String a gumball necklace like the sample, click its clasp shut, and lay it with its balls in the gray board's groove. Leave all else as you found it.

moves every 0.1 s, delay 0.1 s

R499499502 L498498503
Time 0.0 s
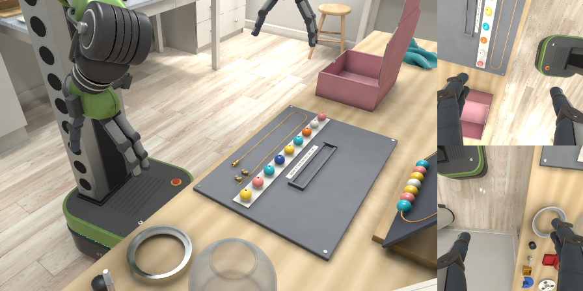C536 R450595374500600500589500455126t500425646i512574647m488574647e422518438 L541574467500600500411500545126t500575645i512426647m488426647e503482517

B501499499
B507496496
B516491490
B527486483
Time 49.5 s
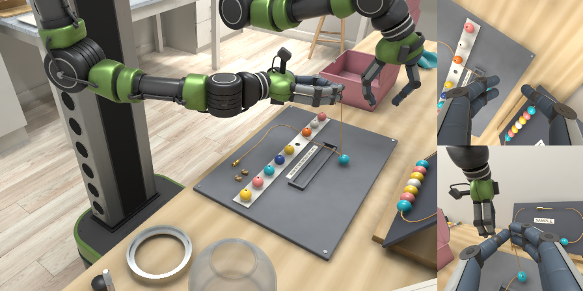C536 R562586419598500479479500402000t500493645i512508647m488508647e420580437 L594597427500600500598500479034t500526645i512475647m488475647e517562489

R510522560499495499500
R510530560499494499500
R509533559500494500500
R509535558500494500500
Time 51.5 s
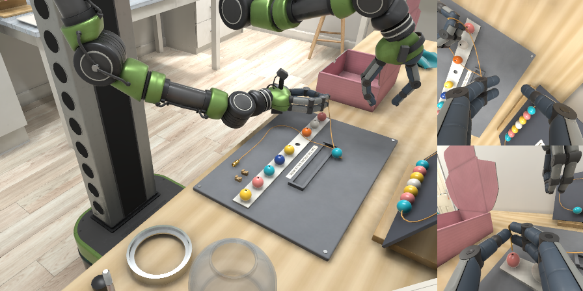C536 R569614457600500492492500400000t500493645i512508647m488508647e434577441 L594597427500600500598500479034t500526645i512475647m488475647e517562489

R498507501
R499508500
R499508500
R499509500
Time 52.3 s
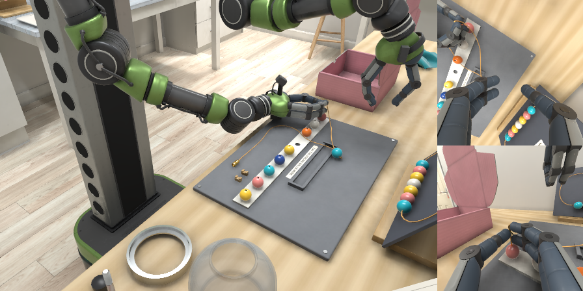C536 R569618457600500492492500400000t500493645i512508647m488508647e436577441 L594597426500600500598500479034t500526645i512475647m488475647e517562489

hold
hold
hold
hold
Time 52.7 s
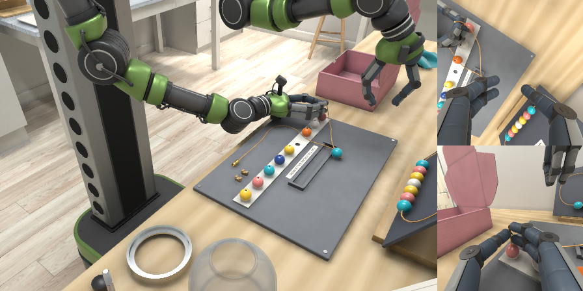C536 R569618457600500492492500400000t500493645i512508647m488508647e436577441 L594597426500600500598500479034t500526645i512475647m488475647e517562489

hold
Rt500506497i500495498m500495498
Rt500500499i500500499m500500499
Rt500494500i500505500m500505500
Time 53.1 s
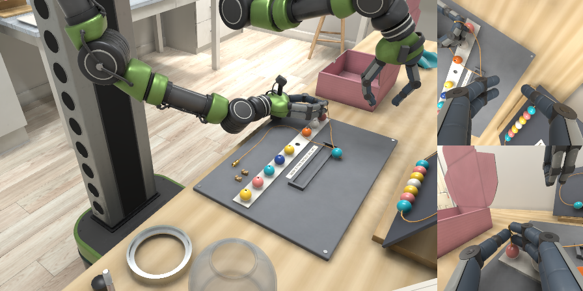C536 R569618457600500492492500400000t500492645i512508647m488508647e436577441 L594597426500600500598500479034t500526645i512475647m488475647e517562489

Rt500492500i500507500m500507500
Rt500492500i500507500m500507500
Rt500496500i500504500m500504500
Rm500501500
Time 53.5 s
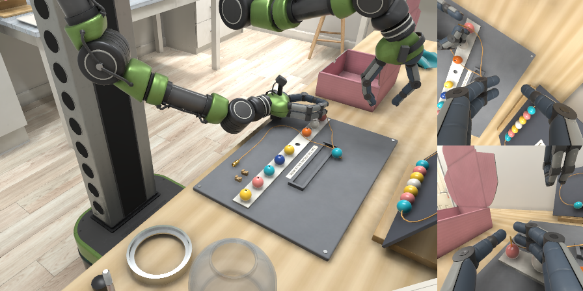C536 R569618457600500492492500400013t500484645i512514646m488515646e436577441 L594597426500600500598500479034t500526645i512475647m488475647e517562489

hold
L495500505
L489503514500501500500
R494498501 L482506526500502500500
R486497502 L475510537500503500500
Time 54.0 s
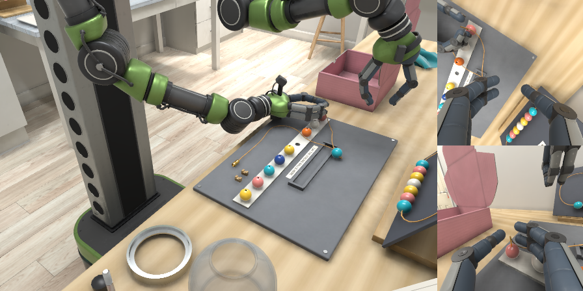C536 R569618457600500492492500400014t500484645i512515646m488515646e436577441 L592597429500600500598500478034t500526645i512475647m488475647e516563490

R473493503 L471511544500503500500
R459488503 L468513547500503500500
R450481503500500500500 L467515547500503500500
R448477503 L465520543500504500500
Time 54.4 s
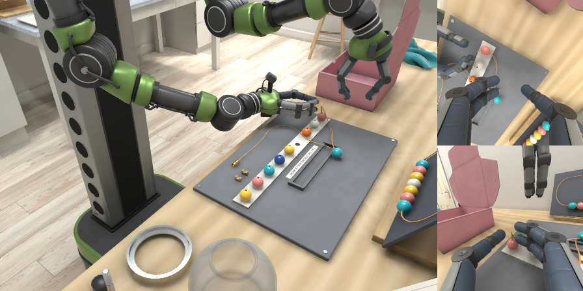C536 R560616458600500492492500400014t500484645i512515646m488515646e428579441 L584601443500600499597500475034t500526645i512475647m488475647e507572501

R457478502 L467523536
R474485501 L471524528501503500500
L479520519
L488513510
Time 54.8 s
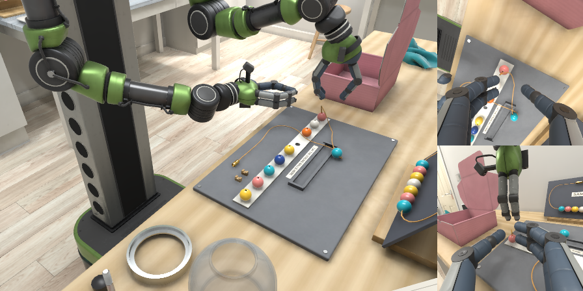C536 R547610459600500492492500400014t500484645i512515646m488515646e410580440 L573609455500600500596500471034t500526645i512475647m488475647e495578513

hold
L498501501
hold
R498499501
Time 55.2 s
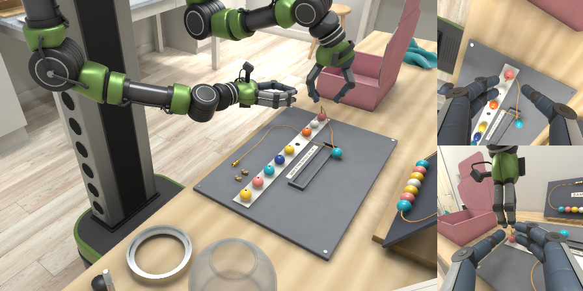C536 R548610458600500492492500400014t500484645i512515646m488515646e409580440 L572611456500600500596500471034t500526645i512475647m488475647e492579516

L499499500500499500500
L499504500500493500500
L499509500500487500500
L499513501500481500500
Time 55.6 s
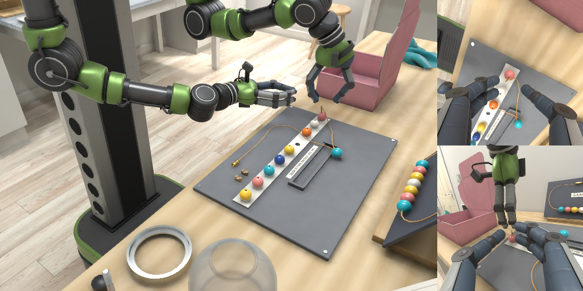C536 R547610459600500492492500400014t500484645i512515646m488515646e409580440 L571612456500600500597500474034t500526645i512475647m488475647e491579516

L499514501500479500500
L499514501500478500500
L499514501500478500500
L499515501500479500500
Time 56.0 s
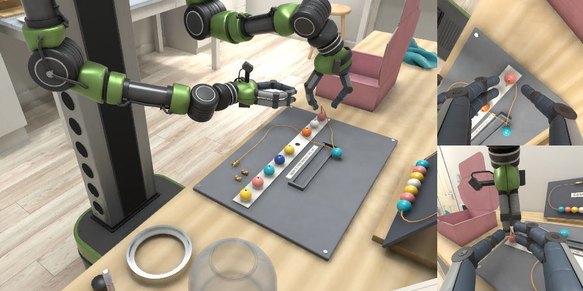C536 R547610459600500492492500400014t500484645i512515646m488515646e409580440 L571617457500600500600500498034t500526645i512475647m488475647e492578515

L500516500500481500500
L499517500500487500500
L499517500
L498512501
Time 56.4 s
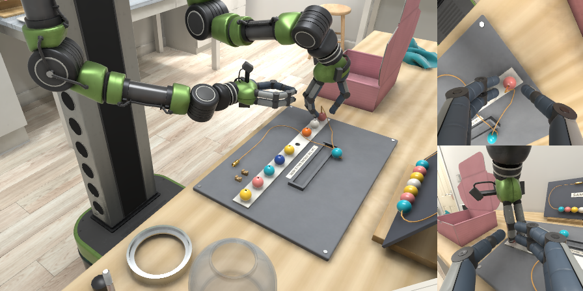C536 R547610459600500492492500400014t500484645i512515646m488515646e409580440 L571622456499600500598501518034t500526645i512475647m488475647e493578513

L499507501
hold
hold
hold
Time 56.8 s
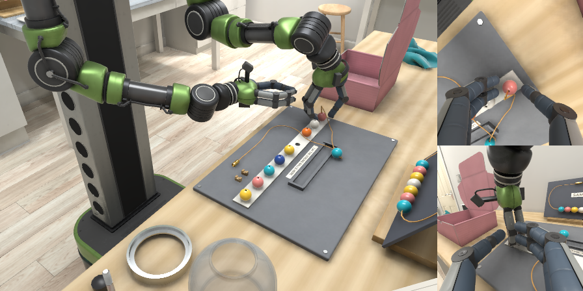C536 R547610459600500492492500400014t500484645i512515646m488515646e409580440 L571625457500600500598501518034t500526645i512475647m488475647e492578513

Lt500496500i500504500m500504500
Li500505500m500505500
Lt500496500i500505500m500505500
Lt500496500i500505500m500505500
Lt500496500i500505500m500505500
Lt500496500i500505500m500505500
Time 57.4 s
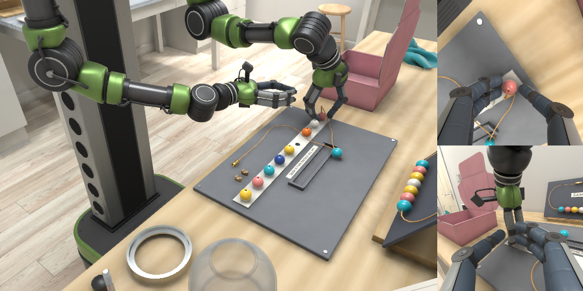C536 R547610459600500492492500400014t500484645i512515646m488515646e409580440 L571625457500600500598501518024t500522645i512480647m488480647e493578513

Lt500496500i500505500m500505500
Lt500501500i500505500m500505500
Lt500498499i500502499m500502499
Lt500496498i500503498m500503498
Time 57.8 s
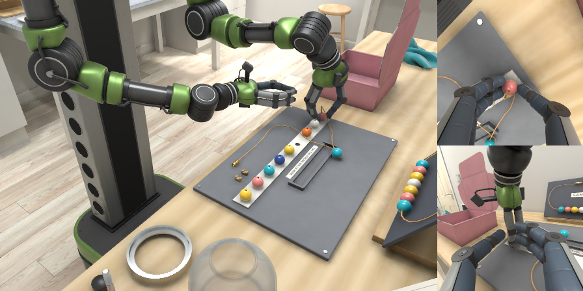C536 R547610459600500492492500400014t500484645i512515646m488515646e409580440 L571625457500600500598501518018t500519646i512484647m488484647e493578513

Li500501499m500502499
Lt500494499i500502499m500503499
Lt500495499i500503499
hold
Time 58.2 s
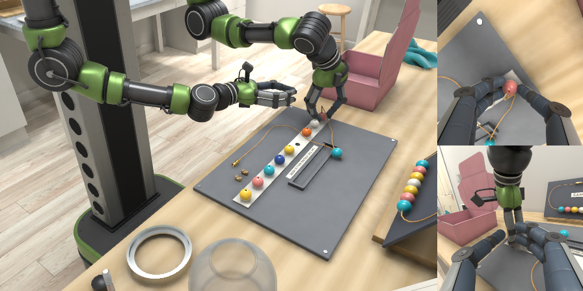C536 R547610459600500492492500400014t500484645i512515646m488515646e409580440 L571625457499600500598501518017t500518645i512485646m488484647e493578513

hold
L499490500
L499480500
L499463500
